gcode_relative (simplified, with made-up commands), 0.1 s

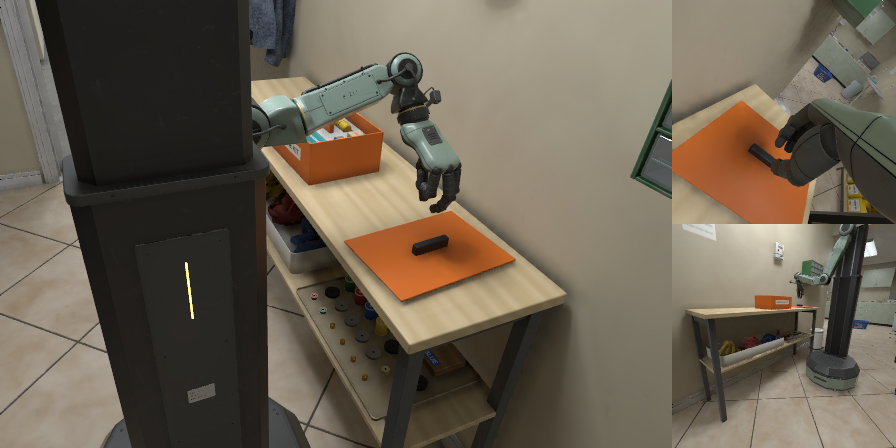R -37 -529 926, 0 0 -100, -99 -16 0, 22, tips 20 35 148, 31 74 149, 8 78 150, -13 48 79. Base. Camera -793 79 1471, 74 -38 -55, -42 -91 6

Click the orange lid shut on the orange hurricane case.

G91 G1 X-7.5 Y-0.1 Z-15.1 A0.0 B0.1 C-1.3 S29.6
